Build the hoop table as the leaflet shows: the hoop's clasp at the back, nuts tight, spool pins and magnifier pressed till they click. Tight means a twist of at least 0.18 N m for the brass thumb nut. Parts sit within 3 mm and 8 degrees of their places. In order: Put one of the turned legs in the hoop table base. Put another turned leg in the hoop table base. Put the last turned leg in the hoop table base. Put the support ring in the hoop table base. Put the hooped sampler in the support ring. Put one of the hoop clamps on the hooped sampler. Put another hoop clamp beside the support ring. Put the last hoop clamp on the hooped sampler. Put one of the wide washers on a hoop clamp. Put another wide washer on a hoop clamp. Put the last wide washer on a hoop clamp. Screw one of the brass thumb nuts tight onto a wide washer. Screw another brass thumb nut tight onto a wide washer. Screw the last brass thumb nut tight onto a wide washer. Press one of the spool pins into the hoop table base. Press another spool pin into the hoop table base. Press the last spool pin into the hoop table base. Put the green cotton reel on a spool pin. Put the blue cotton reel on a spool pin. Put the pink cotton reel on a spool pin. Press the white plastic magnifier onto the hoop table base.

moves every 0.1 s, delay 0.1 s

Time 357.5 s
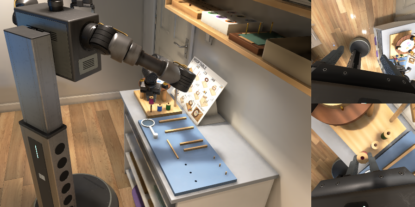C530 R507705611507594534598500481028e540635540 L400610677500600500599500487110e337528677

hold
hold
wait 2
R499504500
R499509500
R500510500
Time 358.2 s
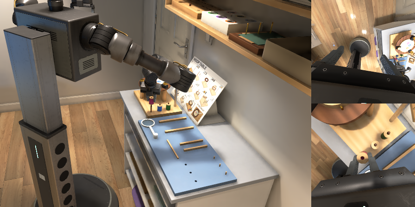C530 R507706611506594534598500481028e540635540 L400610677500600500599500487110e337528677

R501508500
hold
hold
hold
R499510500
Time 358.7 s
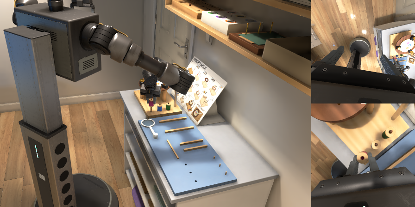C530 R507709611507594534598500481028e539637539 L400610677500600500599500487110e337528677

R499520500
R500523500
R501519500
R500515500
R499510500
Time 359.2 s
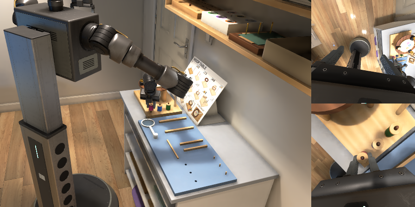C530 R507717611506594533598500481028e537641536 L400610677500600500599500487110e337528677

R499505500
hold
R500501500
hold
hold
R500501500500500500512
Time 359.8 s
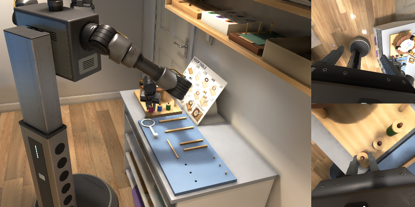C530 R507720611507594534598500481028e536643535 L400610677500600500599500487110e337528677

hold
hold
hold
hold
hold
R500489493498497500500
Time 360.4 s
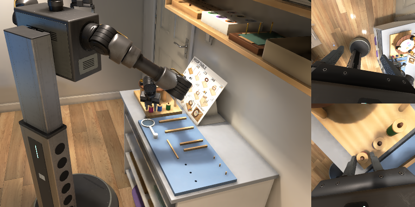C530 R507720611507594534598500481040e536643535 L400610677500600500599500487110e337528677

R500480483495493500497
R502483467491487501500
R503493452486481501500
R504498444484477500500e509479486
R504499442483477499500e511475492
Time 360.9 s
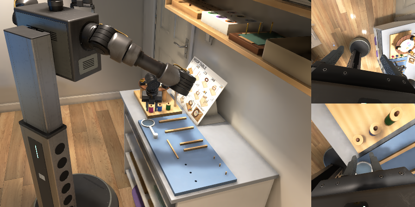C530 R507714596500598520600499503037e539636532 L400610677500600500599500487110e337528677

R505500443483477498500e511473497
R506500443483477497500e510475500
R506499443484478495500e508478502
R506499446485479494500e507482505
R506499452487481494500e505486508
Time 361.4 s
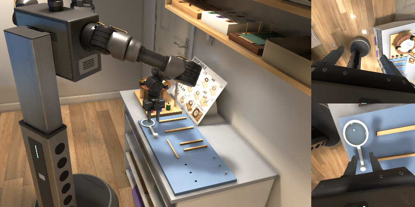C530 R511714567505600493590499543037e544623530 L400610677500600500599500487110e337528677

R506499460489484495500e504490509
R505499470492488496500e502493509
R503499480494491496500e503496510
R502500489e501498507
R501500496
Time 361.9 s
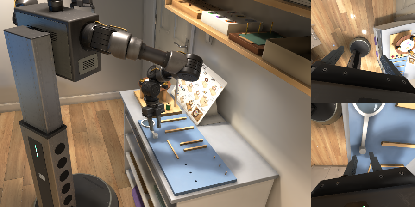C530 R514714551516597481578500563037e546618533 L400610677500600500599500487110e337528677

hold
hold
hold
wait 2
R500509500500499500500e500502503
R501519501
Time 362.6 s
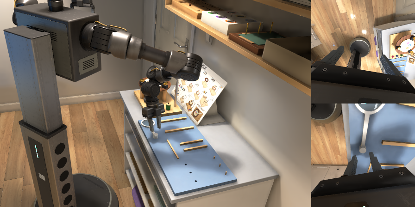C530 R514714550516597480578500563037e546618534 L400610677500600500599500487110e337528677

R501523501
R500522500
R500518500
R500513500500500500500
R500507500
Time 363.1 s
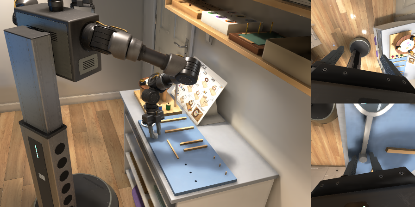C530 R514725550516597480577500563037e545623535 L400610677500600500599500487110e337528677

hold
hold
hold
R499500500500500500463
hold
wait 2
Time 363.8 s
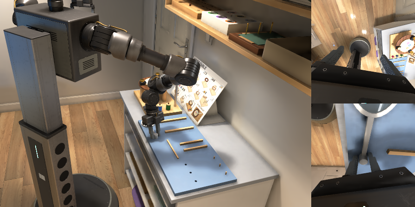C530 R514726550516597480577500563025e545624536 L400610677500600500599500487110e337528677

hold
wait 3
R501486503500499500500
R501472508500498500500e505484509
R502466521500496500500e508476526
R504466534500493500500e507470543
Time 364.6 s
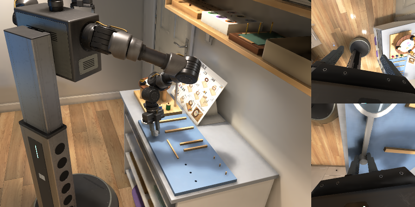C530 R514721552516597481577500564023e546621537 L400610677500600500599500487110e337528677

R505467542499492500500e505467550
R506467544499491500500e501465548
R506468544500491500500e497464544
R506469544500491500500e496462540
R505469543500491500500
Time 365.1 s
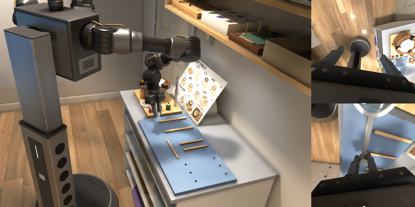C530 R516703572519597483566500575023e547604559 L400610678500600500599500487110e337528677

R505469544500491500500e492467530
R505469544500491500500e489464530
R507469546500491500500e488465527
R508470544500491500500
R511470543501492500500
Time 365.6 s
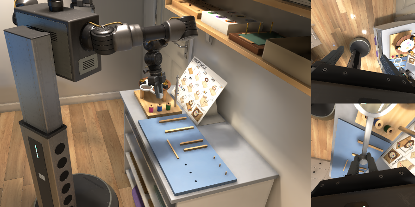C530 R519687596522597486553500585023e542585575 L400610677500600500599500487110e337528677

R516472543501492500500
R521475542501492500500
R527478540500493500500
R531481538500494500500e490483512
R533485532501496499500e489480512
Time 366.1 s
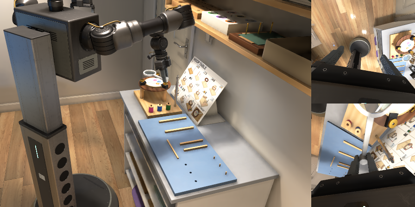C530 R528673618523597489540500591023e538575581 L400610677500600500599500487110e337528677

R532488527501497499500e492487509
R528492519501498500500e496496505
R522495513
R513498506
R505499502
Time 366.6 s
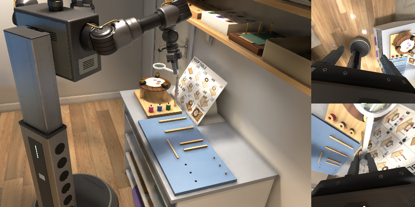C530 R542668631523597491536500593023e534570586 L400610677500600500599500487110e337528677

R500500500500499499500
hold
R500500500500500500500
hold
R500500499
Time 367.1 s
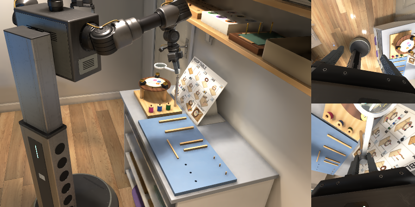C530 R544667632524597491535500594023e534570586 L399610677500600500599500487110e337528677

hold
hold
hold
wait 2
R500504500500499500500
R500507500
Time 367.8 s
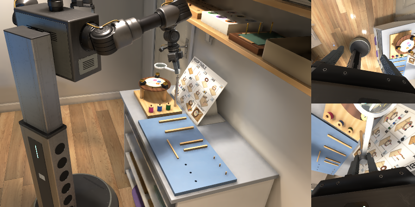C530 R544668632524597491535500594023e534570586 L400610677500600500599500487110e337528677

R499508499500499500500
R499506499
R500506500
R500505500
hold
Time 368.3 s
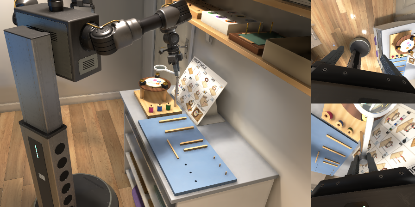C530 R544671632524597491534500594023e534573586 L400610677500600500599500487110e337528677

hold
hold
R500504500
R500508500
R500509500
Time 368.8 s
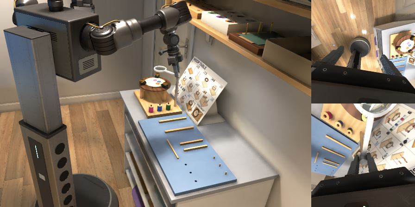C530 R544673632524597491534500594023e534573587 L400610677500600500599500487110e337528677

R500508500
R500509499
R501511499
R501511499
hold
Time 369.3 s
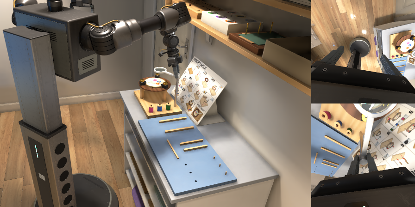C530 R544674632525596492534499594023e534575587 L399610677500600500599500487110e337528677

hold
R500508500
R500505500
R499502500
R499499500
R499498500
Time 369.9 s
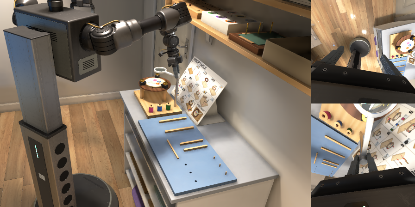C530 R544674632525596491534499594023e534575587 L400610677500600500599500487110e337528677

hold
hold
R499498500500500501515
hold
hold
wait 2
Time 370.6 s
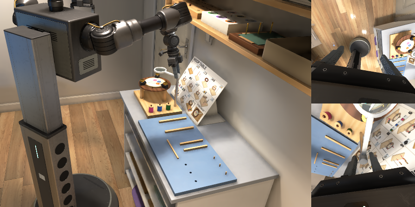C530 R544674632524597492534500594038e534575587 L400610677500600500599500487110e337528677

hold
hold
hold
hold
R499486500
R496474498
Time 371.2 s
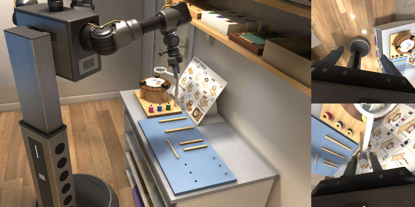C530 R544674632524597492534500594038e534575587 L400610677500600500599500487110e337528677

R483473492501503502500e500480490
R468482484502506504500e503485486
R459492477503509507500e507492481
R458500473505513509500
R467505471507518513500
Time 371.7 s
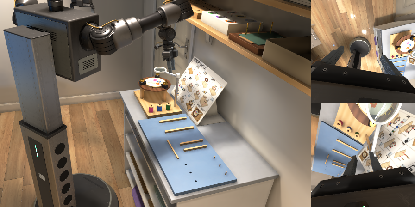C530 R532664626518598493541499591038e536567580 L399610677500600500599500487110e337528677

R479507473509522515500
R490507474511523516500
R497506477513523515500
R501505479515524514500
R503505480516524512500
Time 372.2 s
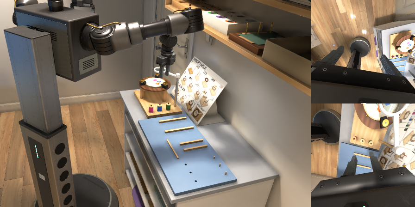C530 R523667612494599508571499570038e547575554 L400610677500600500599500487110e337528677

R505505482516523510500
R507504483516522509500
R507503485514519507500
R506502487512516505500
R504502491510512503500
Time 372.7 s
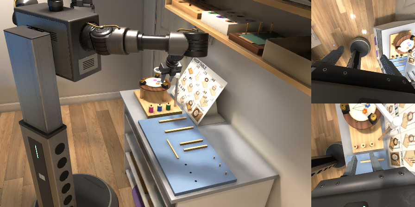C530 R526669603485591539593500536038e547588518 L400610677500600500599500487110e337528677

R503501494507509501500
R502500497
R501500499501501500500
hold
hold
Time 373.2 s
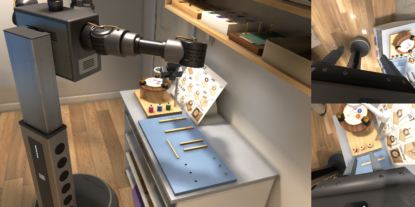C530 R528669600489586550597499523038e544592506 L400610677500600500599500487110e337528677

hold
hold
hold
hold
hold
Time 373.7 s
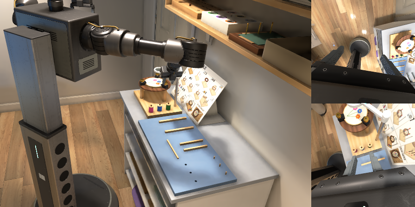C530 R528669600489586550597499523038e544592506 L400610677500600500599500487110e337528677

hold
hold
hold
hold
hold
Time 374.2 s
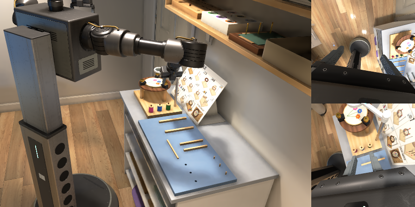C530 R528669600489586550597499523038e544592506 L400610677500600500599500487110e337528677

done
